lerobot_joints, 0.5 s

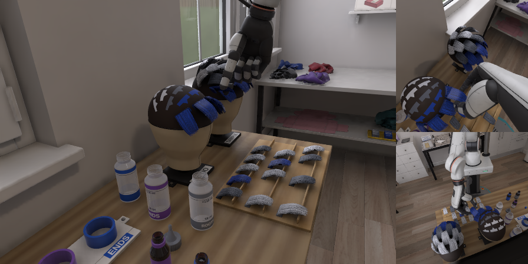R joints 14 21 102 -2 45 38, 669 -72 263, 7 59 -81, 45 -74 -50, 18, tips 21 40 176, 21 93 178, 10 64 89, -14 61 80, -31 59 73. Torso joints 541. Base. Camera 189 511 449, 66 -64 -39, -71 -70 -4
{"j1.pos": 14.3, "j2.pos": 21.0, "j3.pos": 102.2, "j4.pos": -2.4, "j5.pos": 45.4, "j6.pos": 38.1, "grip.pos": 13, "thumb_x.pos": 21.3, "thumb_y.pos": 39.5, "thumb_z.pos": 176.3, "index_x.pos": 21.3, "index_y.pos": 92.9, "index_z.pos": 177.5, "middle_x.pos": 9.6, "middle_y.pos": 63.8, "middle_z.pos": 89.3, "ring_x.pos": -14.0, "ring_y.pos": 60.8, "ring_z.pos": 79.9, "little_x.pos": -31.0, "little_y.pos": 59.0, "little_z.pos": 72.6, "t1.pos": 540.6, "forward.pos": 0.0, "left.pos": 0.0, "turn_left.pos": 0.0}

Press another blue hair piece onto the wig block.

{"j1.pos": 14.5, "j2.pos": 21.8, "j3.pos": 102.9, "j4.pos": 9.3, "j5.pos": 41.9, "j6.pos": 29.6, "grip.pos": 2, "thumb_x.pos": 22.4, "thumb_y.pos": 52.7, "thumb_z.pos": 173.2, "index_x.pos": 23.6, "index_y.pos": 80.4, "index_z.pos": 174.1, "middle_x.pos": 9.6, "middle_y.pos": 63.8, "middle_z.pos": 89.2, "ring_x.pos": -14.2, "ring_y.pos": 61.2, "ring_z.pos": 79.5, "little_x.pos": -30.2, "little_y.pos": 58.3, "little_z.pos": 72.5, "t1.pos": 540.6, "forward.pos": 0.0, "left.pos": 0.0, "turn_left.pos": 0.0}
